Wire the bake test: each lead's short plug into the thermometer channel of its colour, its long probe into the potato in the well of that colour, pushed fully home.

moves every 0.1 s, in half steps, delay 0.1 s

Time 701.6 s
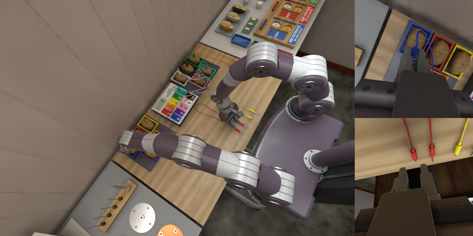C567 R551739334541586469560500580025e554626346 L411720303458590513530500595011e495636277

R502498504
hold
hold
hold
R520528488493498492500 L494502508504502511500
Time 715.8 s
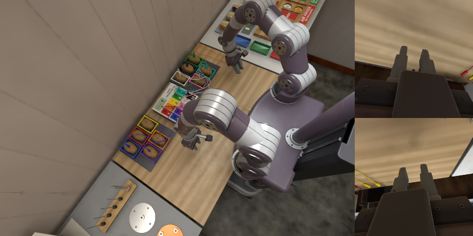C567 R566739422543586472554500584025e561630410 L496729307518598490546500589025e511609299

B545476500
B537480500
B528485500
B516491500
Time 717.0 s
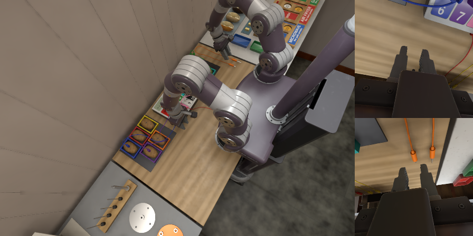C567 R553739446543586472554500584025e548630434 L484729331519598490546500589025e498609324

hold
hold
R519526489495500493500
R535554479491498485500
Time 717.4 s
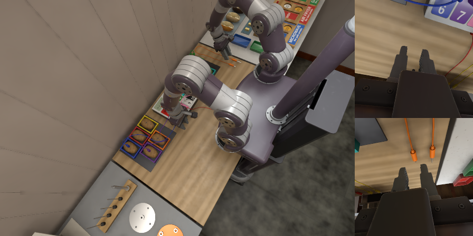C567 R553738445543586472554500584025e548630434 L484729331518598490546500589025e498609324

R533560480490496484500
R522550485493496487500
R512532491
R504516495
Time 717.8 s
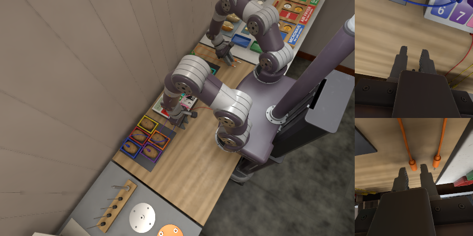C567 R559750442553579467552500585025e545642439 L484729331518598490546500589025e498609324

R502506497500500500500
hold
R501502498500500500475
hold
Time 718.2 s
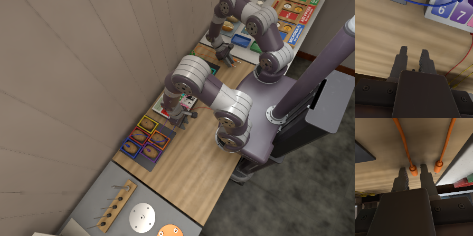C567 R560752442554578467552500585025e544644439 L484729331518598490546500589025e498609324

hold
hold
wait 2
R498482499503502505500
R494458501508506509500
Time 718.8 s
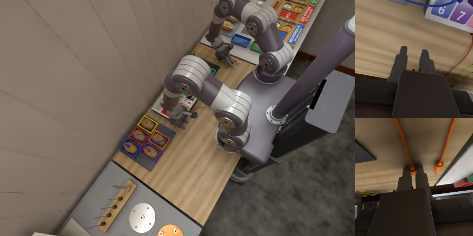C567 R559752442554578467552500585012e544644439 L484729331518598490546500589025e498609324

R492428497511508511500
R493410487512508514500
R491402475513508516500
R492402465513506516500
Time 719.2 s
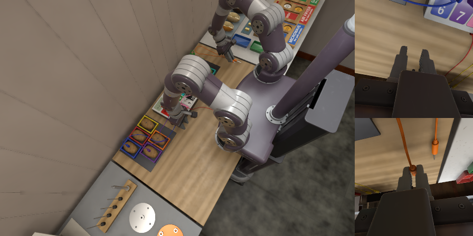C567 R558739441545585472556498583012e550628433 L484729331518598490546500589025e498609324

R489406456514500518500
R487412446512496517500
R481422437511490519500
R473430431510482520500
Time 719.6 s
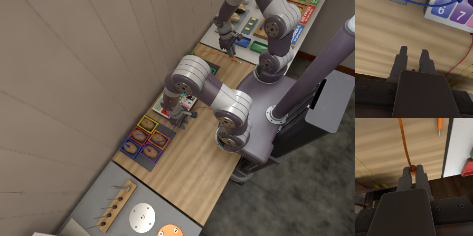C567 R555719432532593482557496582012e560607414 L484729331518598490546500589025e498609324

R463444427508476519500
R457458428505472519500
R455470431502470520500e530476450 Le501500498
R452478434501470518500
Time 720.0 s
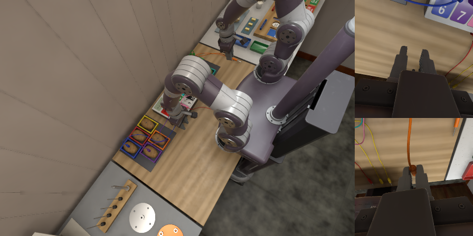C567 R549708418522597493545496589012e571597395 L484729331518598490546500589025e498609324

R450486435500470520500
R445490434500470520500
R444494435500468520500
R443498437501468521500
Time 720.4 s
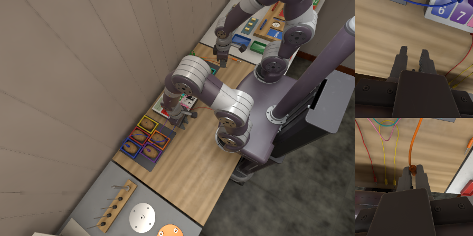C567 R536704403508600499521499598012e574595387 L484729331518598490546500589025e498609324

R440500435501470521500
R432504431501470521500
R426508429500472523500
R419512428499476524500
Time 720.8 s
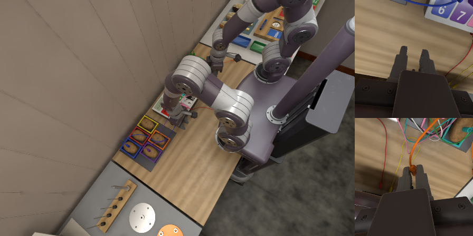C567 R525704390495600502501498600012e572595384 L484729331518598490546500589025e499609324

R415516430496480525500
R411518435495484526500
R408520443495490526500
R405522453495494526500
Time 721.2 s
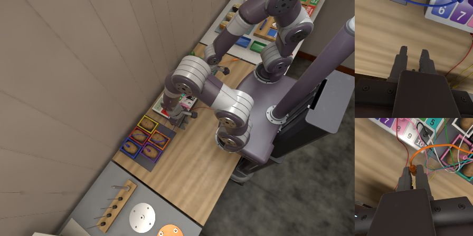C567 R504708374476597498483497599012e562599380 L484729331518598490546500589025e499609324

R401526468492500527500
R400528485492506527500
R411526503494510523500
R428522517495512519500e465542506 Le499500502
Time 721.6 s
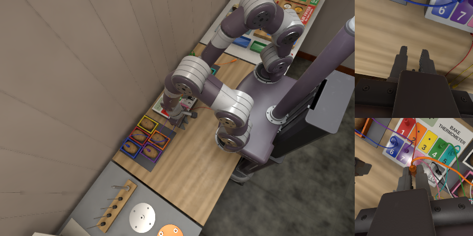C567 R482713367459591494483499599012e548607377 L484729331518598490546500589025e499609324

R459512516497508513500e485530506
Re499512504
R500496503
hold
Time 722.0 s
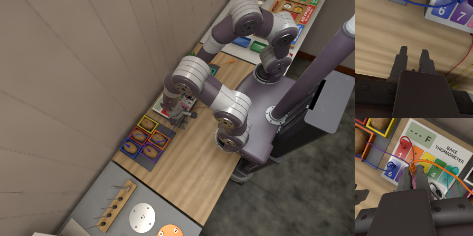C567 R472717369450587494489500599012e543612378 L483729331518598490546500589025e499609323

hold
R475502509500502510500
R454504517500502523500
R455526521499504530500
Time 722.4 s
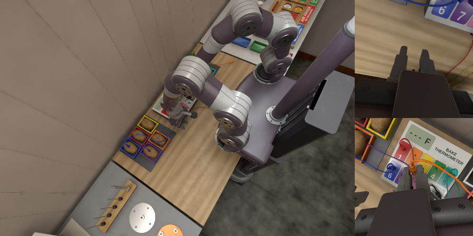C567 R471717370449586494489500599012e542613378 L484729331518598490546500589025e499609324

R471556518500502536500
R486570512500500536500
R501570506500500533500
R504552495500498523500
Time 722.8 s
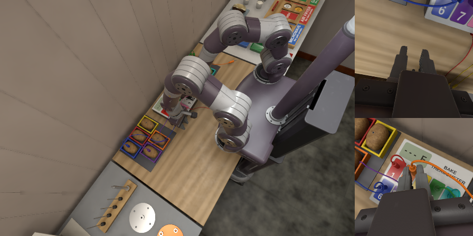C567 R462727374429570494490498600012e533625379 L484729331518598490546500589025e499609324

R499526482501496511500
R495510478500494503500
R495504481
R496500486500498500500
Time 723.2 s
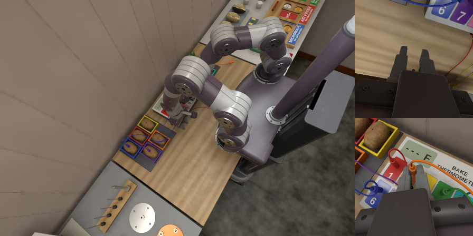C567 R461735371422563493488497599012e528634377 L484729331518598490546500589025e499609323

R499500492500498500500
hold
R503504500
R502506501
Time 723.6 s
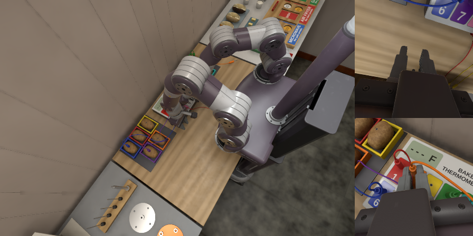C567 R460735369423563492487497599012e528635376 L484729331518598490546500589025e499609324

R502506501
R503504500
hold
R502502501
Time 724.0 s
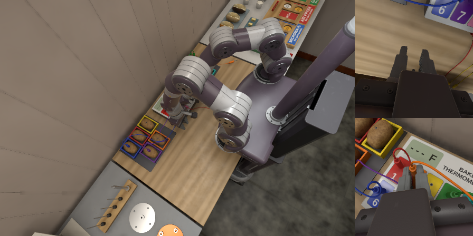C567 R460737369422563491487497599012e527636376 L484729331518598490546500589025e499609324

hold
hold
R502504501
R502512501
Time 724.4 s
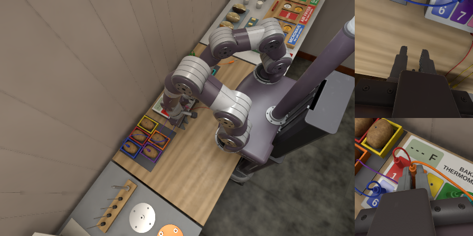C567 R460737369423563491487497599012e527636376 L484729331518598490546500589025e499609324

R503518502
R504522501
R504528501
R504532501
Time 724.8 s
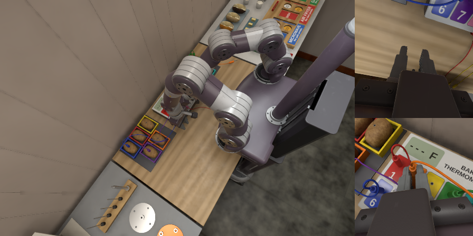C567 R460739369421561491487497599012e526638376 L484729331518598490546500589025e498609324

R506530502
R506532502
hold
hold
